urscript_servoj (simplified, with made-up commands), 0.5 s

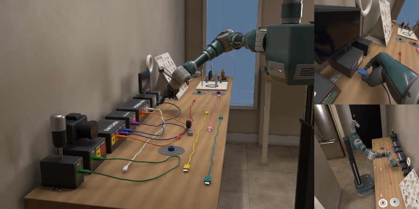R joints 93 81 -123 104 -148 74 -25, 476 -537 55, 46 -13 -88, -19 -98 5, 5, tips 16 33 124, 17 61 125, 6 45 62, -10 43 56, -22 42 51. Torso joints 739. Base. Camera 708 1235 454, -11 -97 -23, -99 12 -2
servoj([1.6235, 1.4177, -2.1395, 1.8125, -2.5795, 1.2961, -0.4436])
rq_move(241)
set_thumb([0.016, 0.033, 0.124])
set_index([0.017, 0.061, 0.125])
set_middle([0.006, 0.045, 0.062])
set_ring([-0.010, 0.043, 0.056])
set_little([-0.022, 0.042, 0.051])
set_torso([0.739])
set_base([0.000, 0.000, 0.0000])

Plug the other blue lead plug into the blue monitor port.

servoj([1.6200, 1.4032, -2.1360, 1.7856, -2.5705, 1.2832, -0.4498])
rq_move(255)
set_thumb([0.018, 0.047, 0.119])
set_index([0.019, 0.045, 0.120])
set_middle([0.006, 0.045, 0.063])
set_little([-0.022, 0.042, 0.050])
set_base([0.000, 0.000, 0.0001])
